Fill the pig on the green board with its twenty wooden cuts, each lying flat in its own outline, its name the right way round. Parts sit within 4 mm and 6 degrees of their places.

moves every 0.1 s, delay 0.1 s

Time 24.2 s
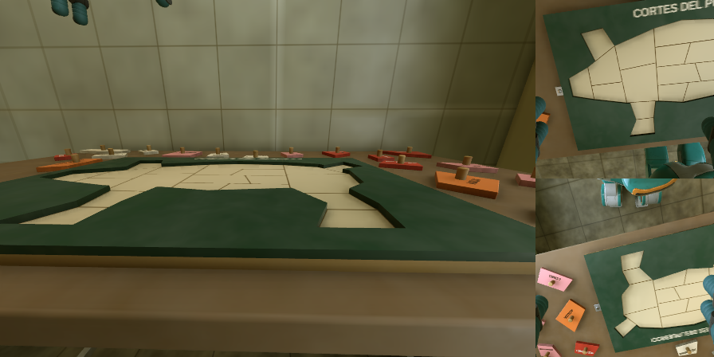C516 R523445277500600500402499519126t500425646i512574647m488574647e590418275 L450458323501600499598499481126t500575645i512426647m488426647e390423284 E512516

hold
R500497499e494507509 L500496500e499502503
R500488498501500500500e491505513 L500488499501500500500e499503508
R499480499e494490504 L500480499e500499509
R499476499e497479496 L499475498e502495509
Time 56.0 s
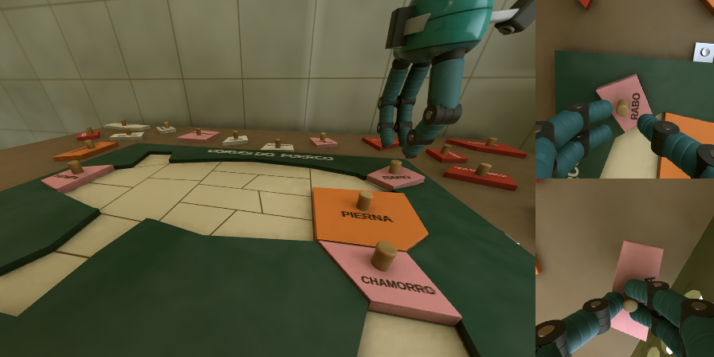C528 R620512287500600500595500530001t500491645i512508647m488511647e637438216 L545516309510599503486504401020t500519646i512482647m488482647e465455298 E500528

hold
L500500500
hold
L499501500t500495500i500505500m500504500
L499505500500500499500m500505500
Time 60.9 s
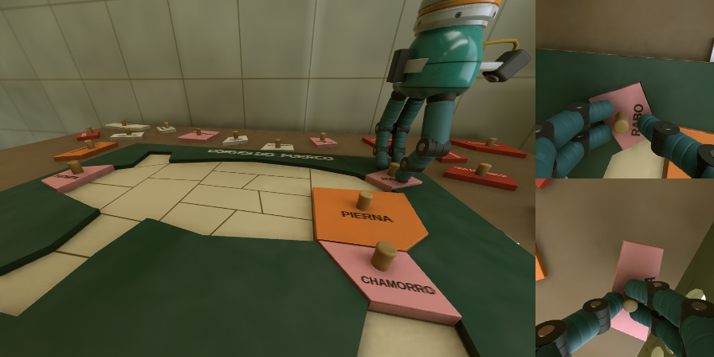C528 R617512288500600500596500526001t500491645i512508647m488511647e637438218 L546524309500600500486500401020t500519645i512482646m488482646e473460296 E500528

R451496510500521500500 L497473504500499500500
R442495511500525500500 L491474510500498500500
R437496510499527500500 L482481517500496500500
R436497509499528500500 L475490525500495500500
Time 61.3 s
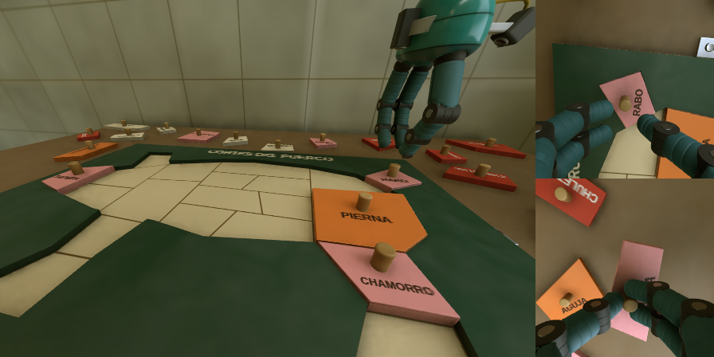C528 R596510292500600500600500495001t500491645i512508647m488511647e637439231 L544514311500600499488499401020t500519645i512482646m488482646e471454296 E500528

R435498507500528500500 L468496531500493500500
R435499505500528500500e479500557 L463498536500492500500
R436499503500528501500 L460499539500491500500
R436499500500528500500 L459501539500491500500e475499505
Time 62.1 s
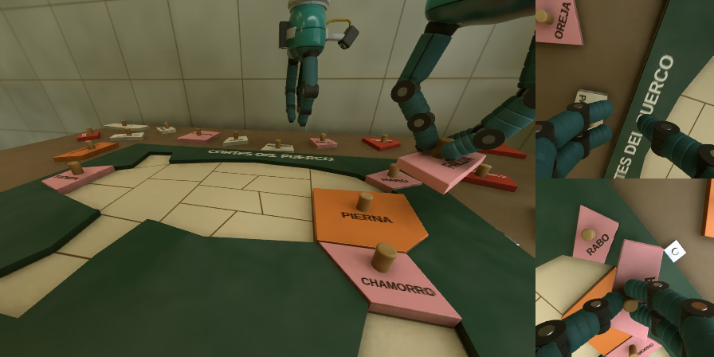C528 R539510294500600500563500422001t500491645i512508647m488511647e611441281 L514512340500600499511499401020t500519645i512482646m488482646e450454301 E500528

R440503492500527500500 L485517515500496500500
R445503491501524501500 L492520508
R454507491500520501500 L496518503
R465511493500516500500 L499508501
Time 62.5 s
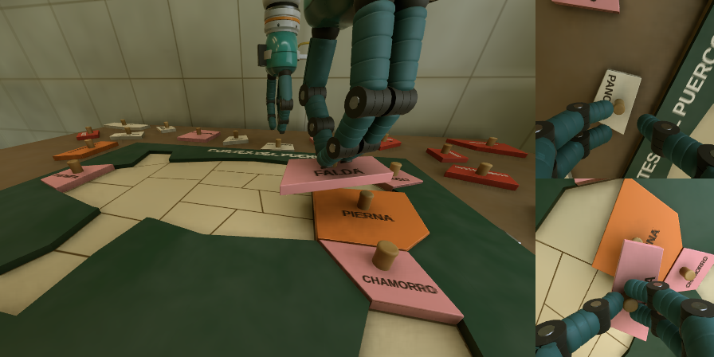C528 R513511290500600500528500404001t500491645i512508647m488511647e585439296 L507518347501600499517498401020t500519645i512482646m488482646e448458302 E500528

R477515495500511500500
R488517496500506501500e485506504
R495514498
R498507500
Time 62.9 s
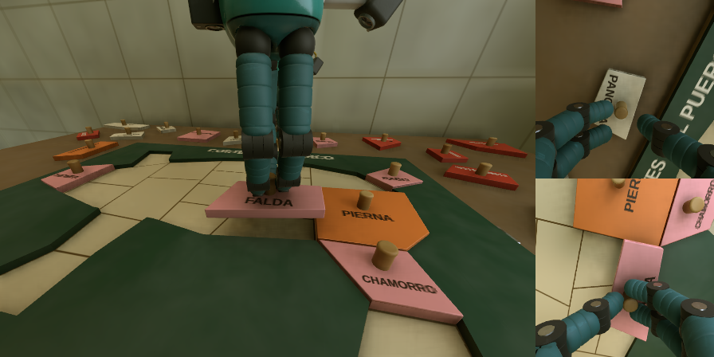C528 R501517288500600500511499401001t500491645i512508647m488511647e572442300 L506520348501600499517499401020t500519645i512482646m488482646e448459302 E500528

hold
hold
hold
R500499500500501500500 L501505500t500496500i500504500m500504500
R499499500 L501510501
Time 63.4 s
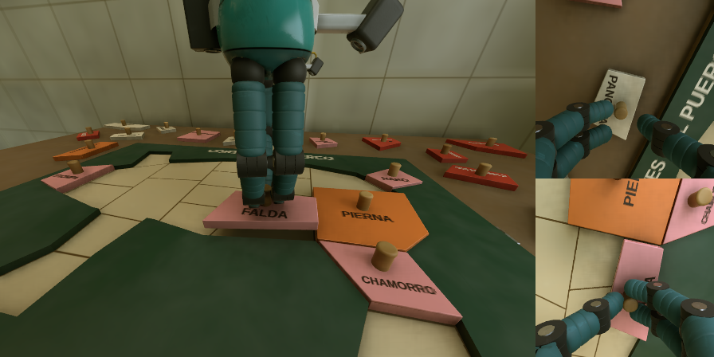C528 R501519288500600500510500401001t500491645i512508647m488511647e572443300 L506521348501600499517499401020t500519645i512482646m488482646e448460302 E500528

R499501501500501500500 L500511501t500496500i500504500m500504500
R500503501 L500509500t500496500i500505500m500504500
R500507500 L500506500t500496500m500504500
R500510499 L500503500t500496500i500505500m500504500
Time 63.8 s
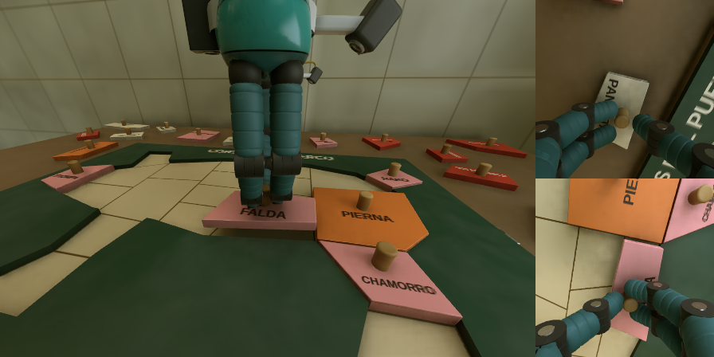C528 R500520288500600500509500400001t500491645i512508647m488511647e571444300 L507525348501600499517499401010t500514645i512487646m488487646e448462302 E500528

R501509499 L500501500t500496500i500505500m500504500
R502506498 Lt500496500i500505500m500504500
Lt500501500i500499500m500502500
Lt500497499i500502499m500502499
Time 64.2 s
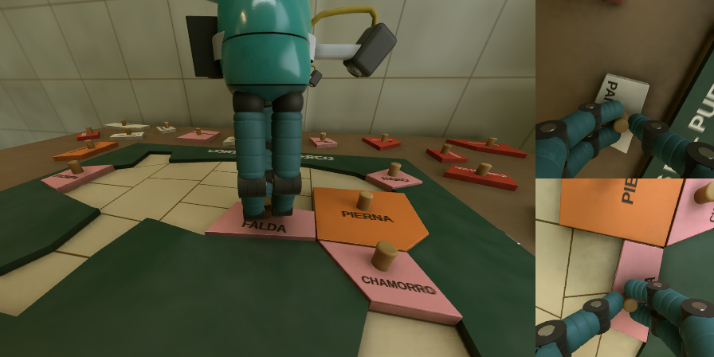C528 R501523288500600499509500400001t500491645i512508647m488511647e571445300 L507526348501600499517499401003t500511646i512491647m488490647e448462302 E500528

Lt500496498
Li500503499
L500498500m500502499
Rt500501499i500501499m500499499 L500487500t500497499
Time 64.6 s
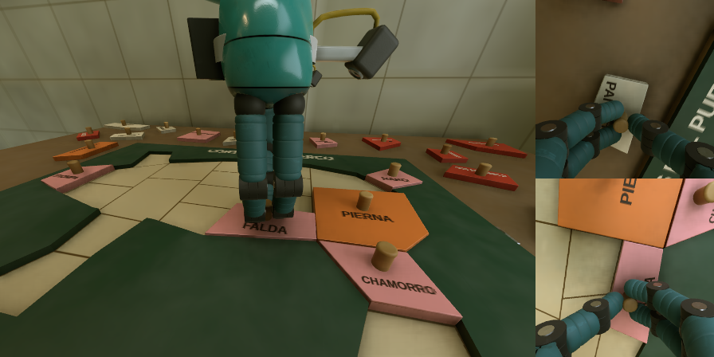C528 R501523288500600499509499400001t500491645i512508646m488511647e572446300 L507526348501600499517499401003t500510645i512491647m488490646e448462302 E500528

Rt500495500i500506500m500504499 L500475500e501483500
Rt500491500i500510500m500507499 L498472498500504500500
Rt500490500i500510501m500507500 L495475495500510500500
R500501500t500494500 L492483492500517500500
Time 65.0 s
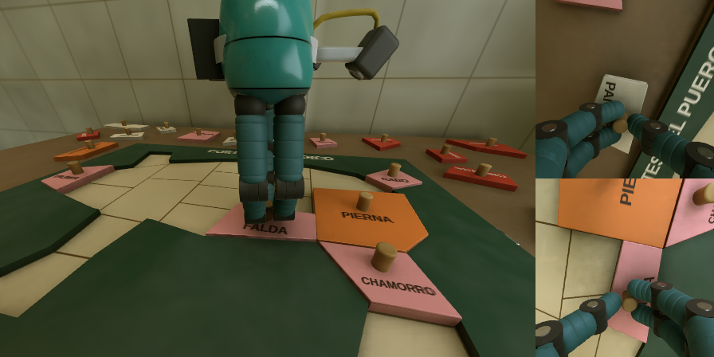C528 R501523288500600500509500400009t500487645i512512646m488514646e572446300 L506517348501600499514499401002t500510645i512491647m488490646e447457301 E500528

R500498500i500503500 L489487491500522500500
R500487500 L487493488500527500500
R501475501 L486496485500531500500
R508473505500501500500 L485498484500532500500e477496498
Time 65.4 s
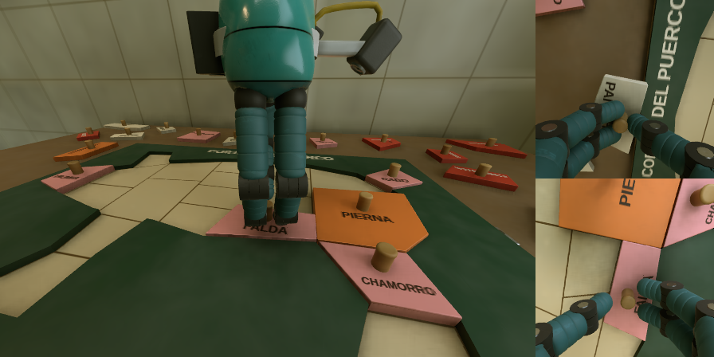C528 R501519288499600500509500400020t500481645i512518646m488518647e573442299 L501511342501600499476499403002t500510645i512491647m488490646e437454301 E500528

R518477509500503500500m500499500 L486498484500532500500
R529485514500504500500 L487498484500532500500
R539493519500505500500 L488499484500532500500m500503499
R547496524500507500500 L488499483500532500500
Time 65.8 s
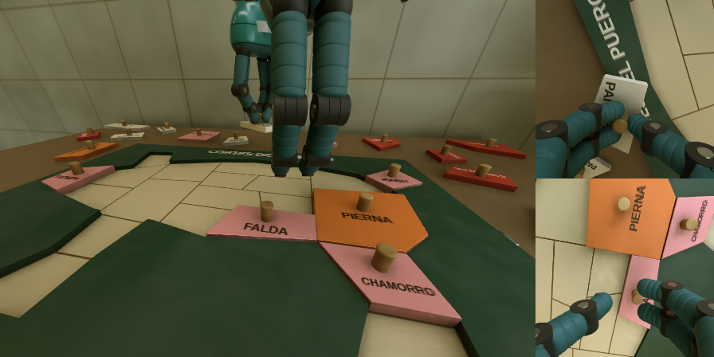C528 R508511291499600500505500400020t500481645i512518646m488518647e582439297 L495511336500600500437500422002t500510645i512491647m488490646e430453300 E500528

R553496527500508499500 L488499482500532500500
R556497528500508499500e547498473 L489499482499532501500
R556497528500508500500 L490499482499532501500e486497496
R555497527500508500500 L491499481500531500500
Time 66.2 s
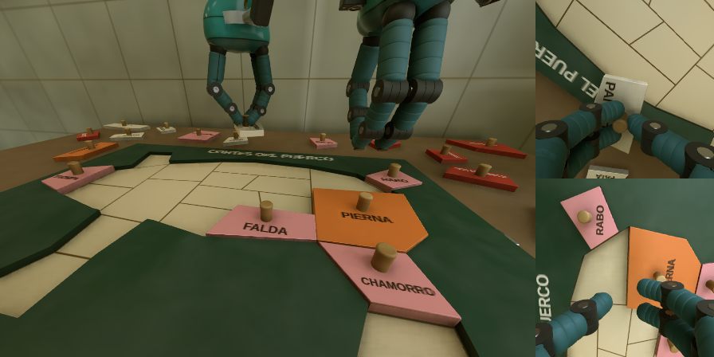C528 R531510303500600500494500400020t500481645i512518646m488518646e603439287 L490510328500600500408500461002t500510645i512491647m488490646e422454299 E500528

R555498527500508499500 L491499481500531500500
R555499528500508499500 L491501481499532500500
R555500528501508499500 L493500480500532500500
R556500528501508500500 L493501480500532501500
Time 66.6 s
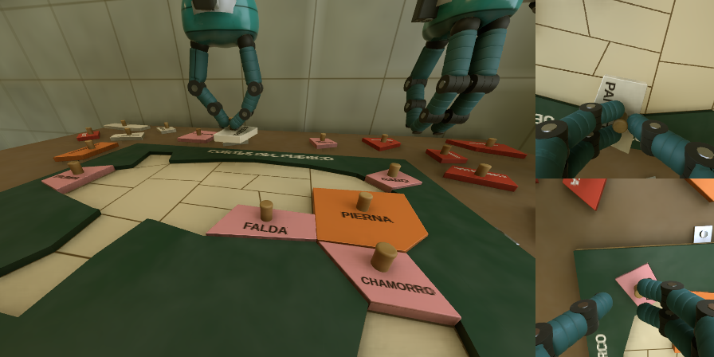C528 R555508315499600499482499402020t500481645i512518646m488518646e617441275 L486510319500600500400500509002t500510645i512491647m488490646e415454297 E500528

R555500527500507500500 L494501480500532501500
R555500527500507499500e509501489 L495501479499532500500e491498496
R555501528501508499500e505500493 L496501479499532500500
R555501528501508499500 L496501479500532500500
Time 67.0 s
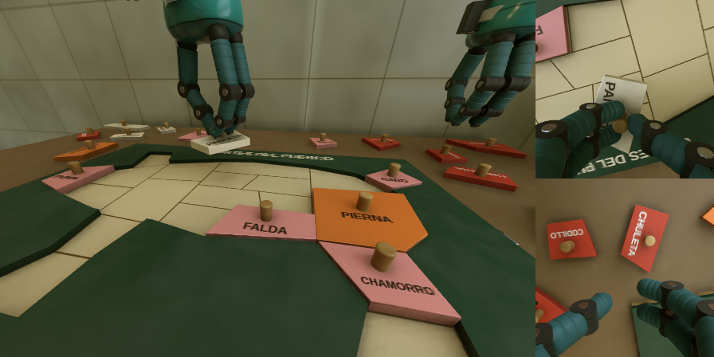C528 R580509327499600499471499404020t500481645i512518646m488518646e623442268 L483511310500600500417500555002t500510645i512491647m488490646e410454295 E500528

R555502527500508499500m500501500 L497502479500532500500
R555502528501508500500 L498501480500532501500
R554504528501508500500 L499502480500531501500
R550504525501507499500 L500502480500529500500
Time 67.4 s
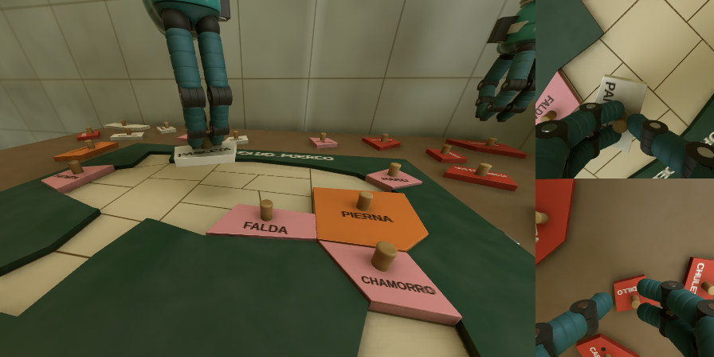C528 R605509340499600500459499409020t500481645i512518646m488518647e624445269 L482511301500600500453499588002t500510645i512491647m488490646e408455294 E500528

R544504522501506499500 L499503482499526500500
R534509518500505499500 L499507486499520500500
R525515514500504499500 L500512490499515500500
R515520509 L501517494500509500500
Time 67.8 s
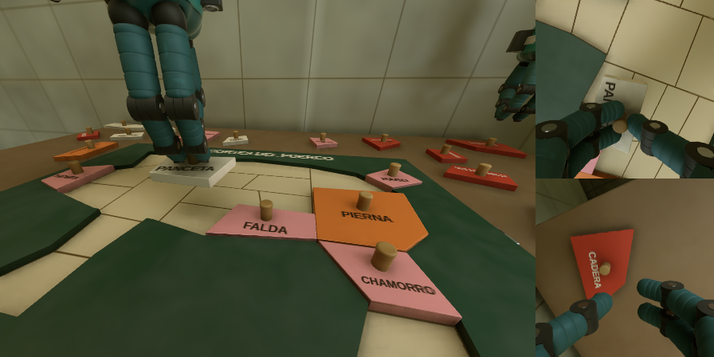C528 R624512350499600500450499413020t500481645i512518646m488518647e619450276 L482513293500600500490500599002t500510645i512491647m488490646e407457294 E500528

R508521505501501499500 L501517497500504500500
R503514502 L500511499500502500500
hold
hold
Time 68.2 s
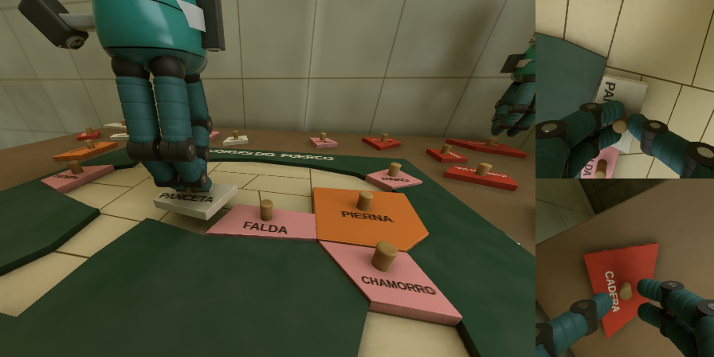C528 R629519352499600500448500415020t500481645i512518646m488518647e617454279 L482519291500600500499500600002t500510645i512491647m488490646e407461294 E500528

hold
R499506501t500504500i500496500m500496500 L498503499500501500500e499497499
R499511502t500505500m500495500 L497505498500502500500
R499513502i500495500 L498504499
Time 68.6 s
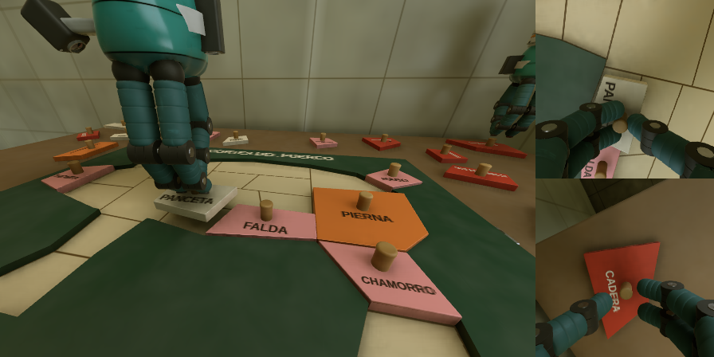C528 R629520352500600501448500414019t500481645i512518646m488518647e617455279 L482520291500600500500500600002t500510645i512491647m488490646e407460294 E500528

R500511501t500505500i500495500m500495500 L499503500
R500507500t500505500i500495500m500495500 L499505500
R500504500t500505500i500495500m500495500 L500508500
Rt500505500i500495500m500495500 L501507499
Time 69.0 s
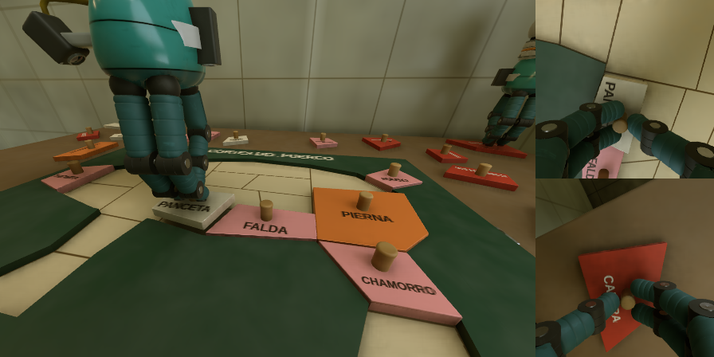C528 R629525353500600501448500414007t500488645i512512647m488512647e617457280 L481522291500600500501500600002t500510645i512491647m488490646e406461293 E500528

Rt500499500i500495500m500499500 L501505498
Rt500503499i500498499m500498499 L501503498
Rt500504498m500497499
Rt500506498i500499499m500497499
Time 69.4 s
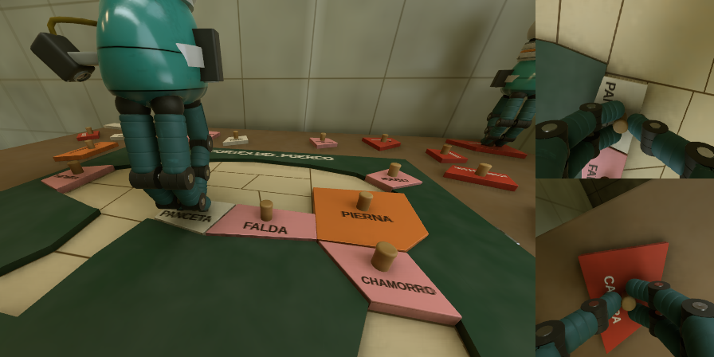C528 R629525353500600501448500414003t500489646i512509647m488510647e616457280 L481524290500600500501500600002t500510645i512492646m488490646e407463294 E500528

Rt500505498i500498499
R500497500 Lt500498499m500502499
R500487500i500497499 Lt500499500i500501500m500501500
R499475500500499500500 Lt500501500i500499500m500499500
